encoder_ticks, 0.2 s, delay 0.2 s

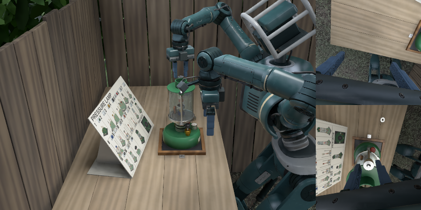R joints 144 41 -122 107 -51 88 124, 395 -190 309, 0 0 -100, -95 -33 0, 35. L joints -8 126 37 119 -46 93 -135, 315 273 332, 0 0 -100, 0 -100 0, 110. Torso joints 350. Base. Camera 413 1234 881, 5 -89 -45, -100 -4 -4
3687,2518,660,3263,1462,3045,3462,35,1960,3480,2469,3404,1521,3101,509,110,350,0,0,2048

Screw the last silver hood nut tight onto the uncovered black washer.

3731,2600,674,3273,1459,3128,3301,47,1960,3480,2469,3404,1521,3101,509,110,350,0,0,2048
